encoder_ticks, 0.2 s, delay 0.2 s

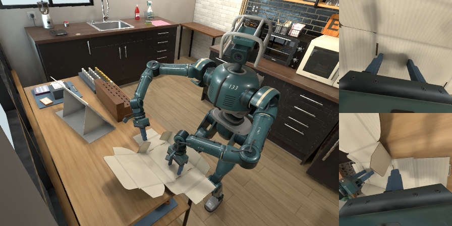R joints 88 47 -106 87 116 -51 27, 522 -162 65, 8 52 -85, 4 -85 -52, 0. L joints 71 24 -86 90 67 -83 66, 485 70 16, 10 0 -99, -1 -100 0, 66. Torso joints 370. Base. Camera 970 540 875, -53 -60 -60, -78 62 7
3046,2579,847,3038,3364,1471,2353,0,2855,2319,1064,3071,2812,1098,2802,66,370,0,0,2048

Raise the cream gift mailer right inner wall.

3120,2626,767,3093,3261,1379,2412,0,2847,2315,1059,3064,2808,1097,2799,66,370,0,0,2048
